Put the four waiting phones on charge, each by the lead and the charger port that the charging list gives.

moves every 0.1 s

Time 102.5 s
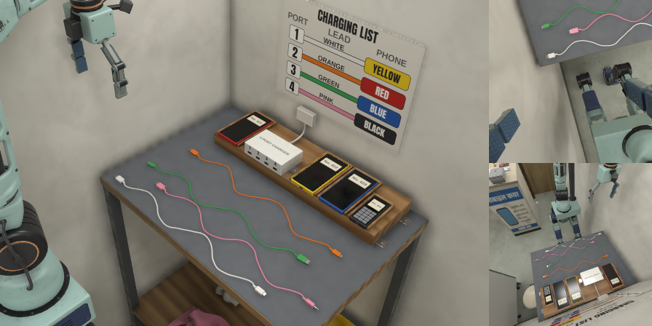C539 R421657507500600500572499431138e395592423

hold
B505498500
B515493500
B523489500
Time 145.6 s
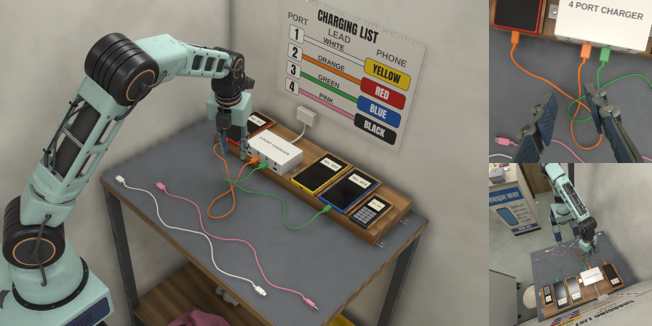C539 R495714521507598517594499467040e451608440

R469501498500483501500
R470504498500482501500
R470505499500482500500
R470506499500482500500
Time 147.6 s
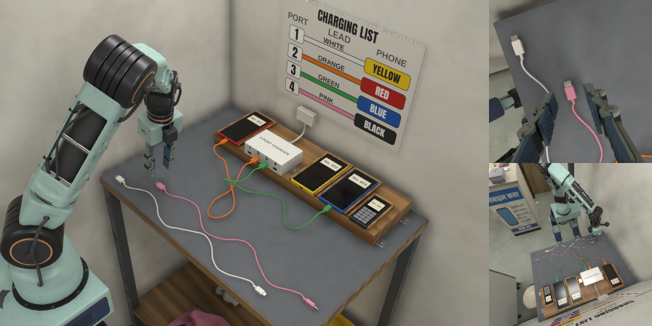C539 R446726518489598513573499568040e451607437

R503520494500496500500
R503523494
R502521496500499500500
R501517498
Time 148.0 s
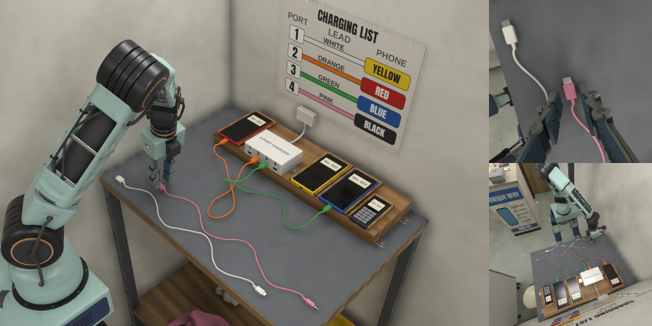C539 R447735516488598512571500571027e455611439

R501514500
R500510500
R500507500
hold
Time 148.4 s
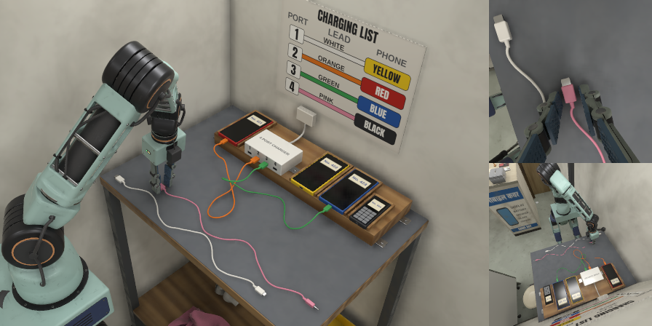C539 R447740516488598512570500571027e456613442

hold
R500503500500500500490
R500503500500500500490
R500503500500500500490
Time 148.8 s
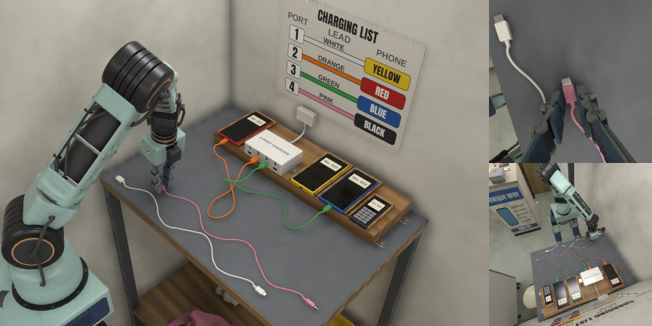C539 R447740516488599512570500571017e456613442

R501502500500500500482
hold
hold
hold
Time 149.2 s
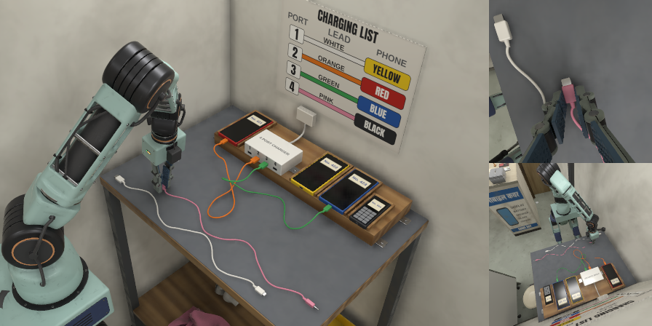C539 R447740516488598512570500571015e456613442

hold
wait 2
R500496500
R500490500
R501484500500504500500
